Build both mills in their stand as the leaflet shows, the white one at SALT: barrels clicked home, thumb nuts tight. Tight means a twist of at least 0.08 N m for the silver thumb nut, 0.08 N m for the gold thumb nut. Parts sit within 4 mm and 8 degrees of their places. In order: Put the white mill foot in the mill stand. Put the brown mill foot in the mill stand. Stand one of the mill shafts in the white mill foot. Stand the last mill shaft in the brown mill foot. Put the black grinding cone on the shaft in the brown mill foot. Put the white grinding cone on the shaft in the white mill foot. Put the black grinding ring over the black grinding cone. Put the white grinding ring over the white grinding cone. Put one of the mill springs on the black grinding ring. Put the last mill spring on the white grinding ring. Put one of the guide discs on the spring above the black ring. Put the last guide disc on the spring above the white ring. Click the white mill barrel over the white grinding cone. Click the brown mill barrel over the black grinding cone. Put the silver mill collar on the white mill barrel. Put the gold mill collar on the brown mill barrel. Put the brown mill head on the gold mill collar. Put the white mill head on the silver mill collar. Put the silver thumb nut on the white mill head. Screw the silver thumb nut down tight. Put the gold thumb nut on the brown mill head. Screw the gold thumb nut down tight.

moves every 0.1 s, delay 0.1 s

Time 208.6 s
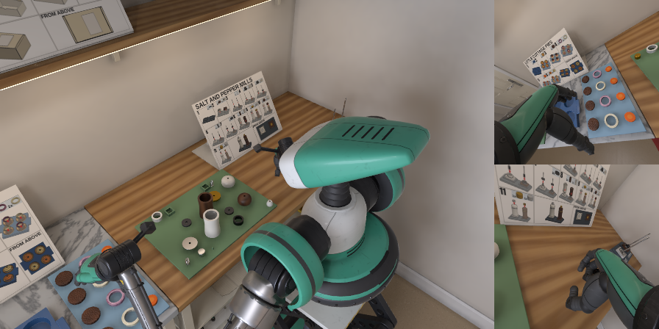C541 R524737515494600501505499600019t517523606i517571607m506543574r490540566l478539559e608688514 L412696368499600500588501453096t515512623i521394624m504394625r487393622l472396602e469713316

R486519450499486496500
R487516456500488497500
R490513467500491498500
R494508480500495499500
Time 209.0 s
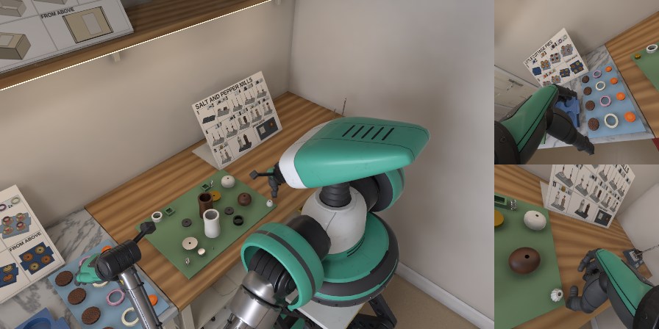C541 R519745494499600500486499599019t517523606i517571607m506543574r490540566l478539559e595695515 L412696368499600500588501453096t515512623i521394624m504394625r487393622l472396602e469713316

R498503492
hold
hold
hold
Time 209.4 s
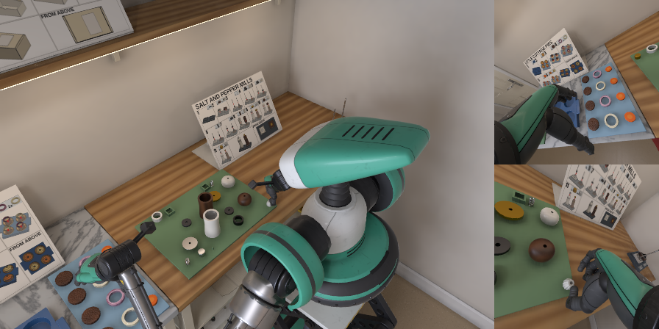C541 R518747489500600500481499598019t517523606i517571607m506543574r490540566l478539559e591698514 L412696368499600500588501453096t515512623i521394624m504394625r487393622l472396602e469713316

hold
R501508498499499500500
R502515496
R503518497
R501516499
